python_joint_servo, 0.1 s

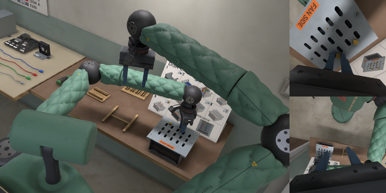R joints 150 31 -96 112 -34 95 -128, 430 -4 482, 0 0 -100, -47 88 0, 54. L joints 97 16 -87 94 97 -94 25, 744 -122 96, 0 0 -100, 80 60 0, 20. Torso joints 504. Base. Camera -243 -410 1034, 70 37 -61, 55 -82 13
right.servo_j([2.618, 0.535, -1.677, 1.947, -0.586, 1.660, -2.227])
right.gripper.move(0.054)
left.servo_j([1.693, 0.283, -1.523, 1.637, 1.690, -1.644, 0.434])
left.gripper.move(0.020)
torso.move(0.504)
base.move(0.000, 0.000, 0.000)

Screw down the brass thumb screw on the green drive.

left.servo_j([1.712, 0.283, -1.546, 1.635, 1.708, -1.625, 0.910])
